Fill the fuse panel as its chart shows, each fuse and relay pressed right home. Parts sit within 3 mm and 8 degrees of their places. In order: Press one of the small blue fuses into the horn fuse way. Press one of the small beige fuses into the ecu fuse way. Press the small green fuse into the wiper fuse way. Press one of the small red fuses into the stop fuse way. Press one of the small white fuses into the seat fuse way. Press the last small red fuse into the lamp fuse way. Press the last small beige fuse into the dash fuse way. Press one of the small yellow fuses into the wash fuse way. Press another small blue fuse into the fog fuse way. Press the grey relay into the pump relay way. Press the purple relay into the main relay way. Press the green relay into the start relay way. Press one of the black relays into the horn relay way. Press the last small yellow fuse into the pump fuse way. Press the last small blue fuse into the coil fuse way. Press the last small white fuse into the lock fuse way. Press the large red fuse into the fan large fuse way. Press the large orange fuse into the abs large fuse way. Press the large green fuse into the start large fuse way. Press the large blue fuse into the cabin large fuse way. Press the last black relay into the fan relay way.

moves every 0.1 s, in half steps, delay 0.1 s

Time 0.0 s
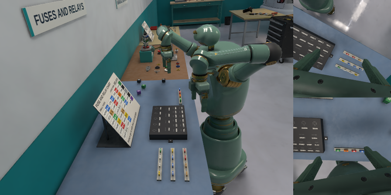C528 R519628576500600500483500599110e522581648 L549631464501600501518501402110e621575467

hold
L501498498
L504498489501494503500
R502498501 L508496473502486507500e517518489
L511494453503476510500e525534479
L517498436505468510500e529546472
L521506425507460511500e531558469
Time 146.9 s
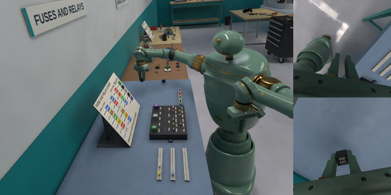C528 R476665619499600501571501429027e536627655 L588654438500600500403500475015e650621406

R528500391498530499500
R528500391498530499500
R528500391498528499500e456464462
R528498391498528499500e457458456 Le502494501
R530498392498530499500e453460448 Le498506499
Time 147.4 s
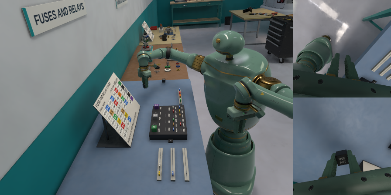C528 R482665593500600501551501414027e527620648 L588654438500600500403500475015e650621407

R528500391498530499500
R528500389498530499500
R528500391497530501500
R530500392497530501500
R530500392496530499500
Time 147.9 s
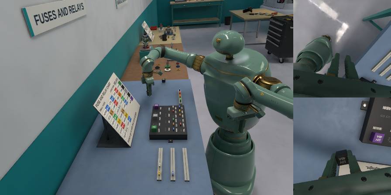C528 R489665563500600501526501403027e514612631 L588654438500600500403500475015e649622406

R528500389498530499500e462484407
R528500391498530499500e468486403
R526508396498528499500
R524520411498524499500
R516532444498516499500
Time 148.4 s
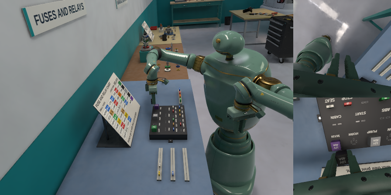C528 R495666534500600501498501400027e504609606 L588655438500600500403500475015e649622406

R507536475
R502524494
hold
hold
hold
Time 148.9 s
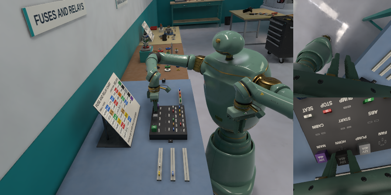C528 R497672527500600500491500400027e502612599 L588654438500600500403500475015e649622406

hold
R502500501
R504504500500502500500
R505508498
R504508500
R502510501
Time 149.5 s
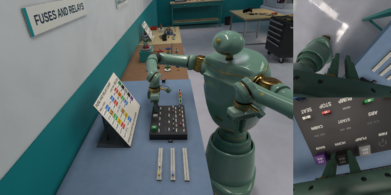C528 R498674526501600500490500400027e502613598 L588654438500600500403500475015e649622406

R502510501
R502510501
R502510501
R502510501
R502512501
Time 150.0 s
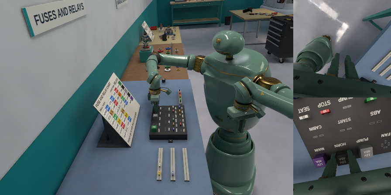C528 R498676527500600500490500400027e501615598 L588654438500600500403500475015e649622406

R502514501501500498500
R502516501
R502520501
R502522501
R502524501
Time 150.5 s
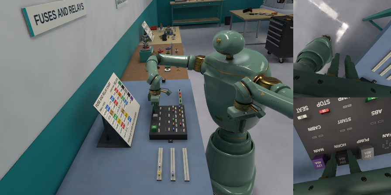C528 R498678527500600500490500400027e501615598 L588654438500600500403500475015e649622406

hold
hold
R502506501
R502496501
R502494501
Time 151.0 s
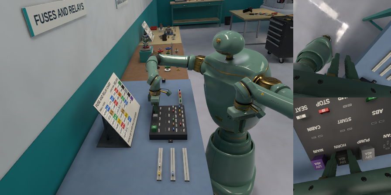C528 R498678527500600500490500400027e501616598 L588655438500600500403500475015e649622406

hold
hold
hold
R503496499500500500515
R503498499500500500511
hold
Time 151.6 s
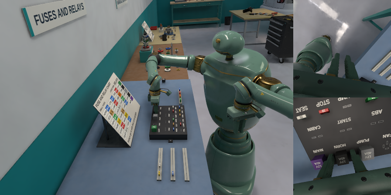C528 R498678526500600500490500400042e501615598 L588654438500600500403500475015e649622406

R499498502
R501480503
R502456501
R502440501
R502432501
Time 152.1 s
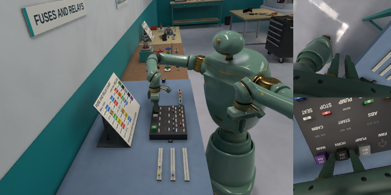C528 R498670526501600500490500400038e502611599 L588654438500600500403500475015e649622406

R500424500
R500422500
R502448501499500502500
R502478501
R499494502
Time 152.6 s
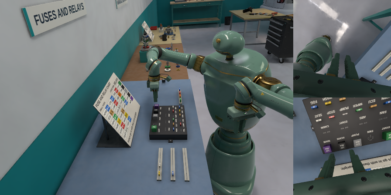C528 R498655526500600499490499400038e504604599 L588654438500600500403500475015e649622406

hold
hold
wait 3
R503500499
hold
hold
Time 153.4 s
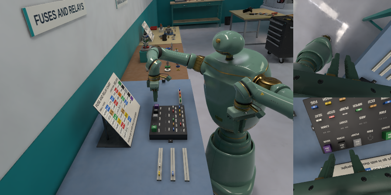C528 R498654526500600500490500400038e504603598 L588654438500600500403500475015e649622406

hold
B500503497
B500511487
B500522473
B500532459
B500541448
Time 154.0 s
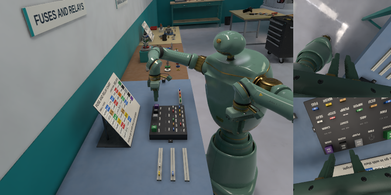C528 R500655528500600499486499401038e509603599 L586654436500600500402500479015e646622401

B500548440
B501551435
B502552433
B501551435
B500547441
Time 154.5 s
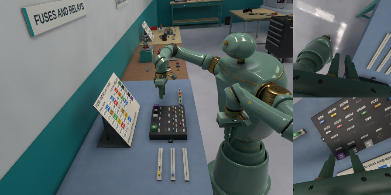C528 R510654535500600500464499407038e534603603 L573654426500600500400500502015e623622379

B500540451
B500530462
B500520475
B500509489
R501500503
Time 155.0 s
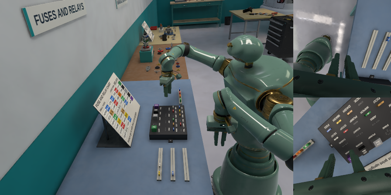C528 R518655538500600500449500414038e553603601 L561655420500600500402500518015e604622366

hold
hold
hold
hold
hold
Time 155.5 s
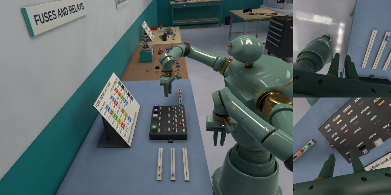C528 R518655538500600500449500414038e554603601 L561654420500600500402500519015e603622365

R518494515 L482506497500500500507
R538490531 L459514495500498500500
R555484548 L438520494
R567482561 L422524492499496502500
R572484565 L412528491499496502500
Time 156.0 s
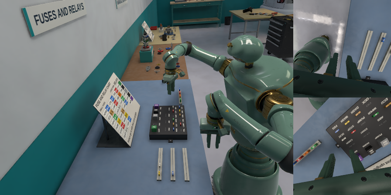C528 R525653544499600500449499414038e559603608 L553657420501600500402501518022e598624367

R566490558 L408530489499496502500
R544510538 L406530489499496502500
R522524517 L406530489499496502500
R509520505 L404532488499496502500
L406532489499496502500
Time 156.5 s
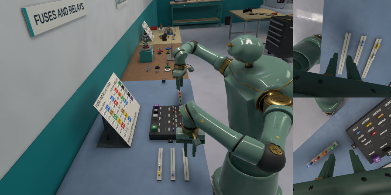C528 R538653556499600499449499414038e571607621 L528665417501600500401501514022e584630375

L408530489499496504500
L408530489499496504500e444532554
L416534490499496502500
L428538493499496502500
L455538494
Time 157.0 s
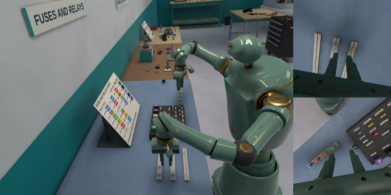C528 R539654557500600500449500414038e571607621 L504675414502600501401502510022e569637388

L482534497
L496520499
hold
hold
L499514502499500502500
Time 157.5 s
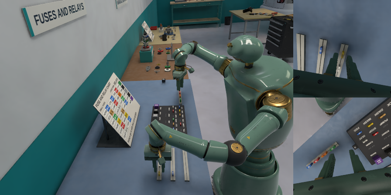C528 R539654556500600500449500414038e571607621 L497681414501600500400501509022e565641393

L497528501499500502493
L499524502
L502512501
L502504501
hold
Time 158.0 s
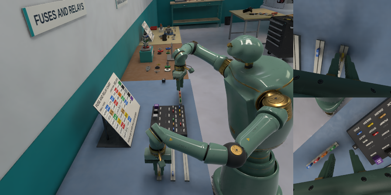C528 R539654556500600500449500414038e571607621 L497686414500600500400500509015e566643394

hold
L500498500500500500485
hold
hold
hold
L502498501
